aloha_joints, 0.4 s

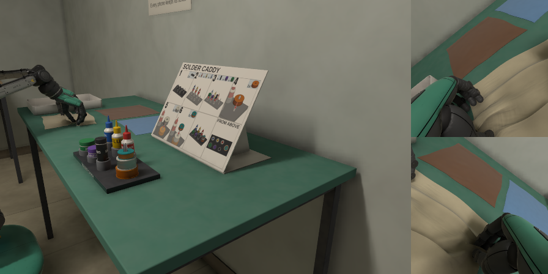R joints -1 19 -23 112 -1 -67 38, 434 -136 15, 3 9 -100, 99 -10 2, 0, tips 16 45 121, 19 58 124, 3 59 125, -12 55 121, -28 56 109. L joints 22 26 -46 100 12 -61 43, 471 52 16, 1 -10 -99, -99 17 -3, 50, tips 15 -15 124, 21 -79 125, 4 -82 125, -13 -78 122, -27 -79 109. Torso joints 348. Base. Camera 69 -1418 334, 62 72 -30, 76 -65 0
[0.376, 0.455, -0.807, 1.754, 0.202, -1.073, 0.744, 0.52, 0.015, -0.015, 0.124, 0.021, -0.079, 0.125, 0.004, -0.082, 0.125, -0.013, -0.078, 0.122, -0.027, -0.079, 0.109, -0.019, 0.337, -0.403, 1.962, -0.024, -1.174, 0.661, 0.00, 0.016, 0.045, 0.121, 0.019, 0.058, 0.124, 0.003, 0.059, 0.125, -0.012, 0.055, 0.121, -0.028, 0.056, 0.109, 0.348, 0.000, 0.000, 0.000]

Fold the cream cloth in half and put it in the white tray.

[0.373, 0.456, -0.808, 1.753, 0.196, -1.067, 0.746, 0.22, 0.016, -0.034, 0.122, 0.021, -0.069, 0.124, 0.004, -0.073, 0.124, -0.013, -0.071, 0.122, -0.027, -0.073, 0.109, -0.020, 0.337, -0.403, 1.962, -0.024, -1.173, 0.661, 0.00, 0.019, 0.069, 0.108, 0.020, 0.041, 0.117, 0.004, 0.050, 0.121, -0.012, 0.054, 0.121, -0.027, 0.057, 0.109, 0.348, 0.000, 0.000, -0.001]
